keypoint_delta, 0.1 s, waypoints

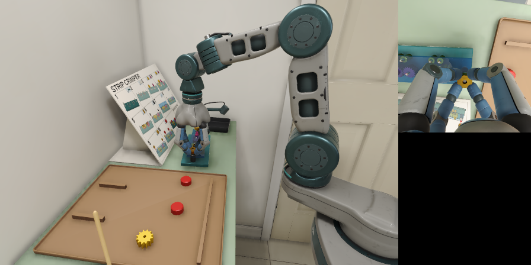R -21 368 641, 0 100 0, -73 0 -68, 20, tips 0 -19 156, 20 0 156, 0 20 156, -19 0 157. Base. Camera 1232, 0 44 90, 100 0 0

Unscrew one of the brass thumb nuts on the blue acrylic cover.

R500500500484500494516500504t500511495i482500491m500483491r519500490 B501500500
